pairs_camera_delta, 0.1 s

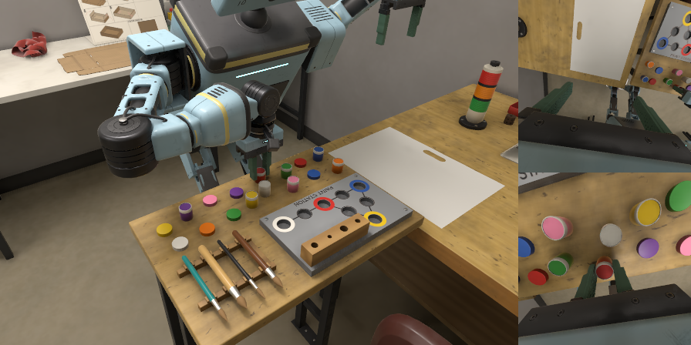R 2 0 979, 0 81 59, -83 33 -45, 29. L 354 -354 971, 0 80 59, -83 33 -45, 110. Base. Camera 610, 0 -80 -59

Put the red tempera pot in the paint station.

R: position x=+0 y=-6 z=-4 grip=-29 | L: position x=+0 y=+0 z=+0 | base forward=+0 left=+0 turn_left=+0.0
